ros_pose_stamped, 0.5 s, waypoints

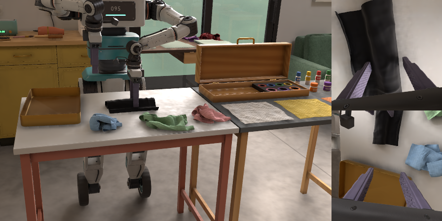R 517 -150 226, -26 0 -97, 97 -2 -26, 65. L 414 43 22, -1 1 -100, -100 2 1, 77. Base. Camera 2111 -300 618, -90 27 -35, 27 96 3
right_pose: {position: {x: 0.5165, y: -0.1499, z: 0.2263}, orientation: {x: -0.707, y: -0.695, z: 0.094, w: 0.090}}
right_gripper: {position: 0.0647}
left_pose: {position: {x: 0.4139, y: 0.0426, z: 0.0219}, orientation: {x: 0.699, y: -0.715, z: -0.004, w: 0.000}}
left_gripper: {position: 0.0774}
base: {forward: 0.0000, left: 0.0000, turn_left: 0.000}

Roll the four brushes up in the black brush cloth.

right_pose: {position: {x: 0.5165, y: -0.1500, z: 0.2264}, orientation: {x: -0.708, y: -0.695, z: 0.094, w: 0.090}}
left_pose: {position: {x: 0.4144, y: 0.0424, z: 0.0163}, orientation: {x: 0.699, y: -0.715, z: -0.003, w: 0.000}}
left_gripper: {position: 0.0744}
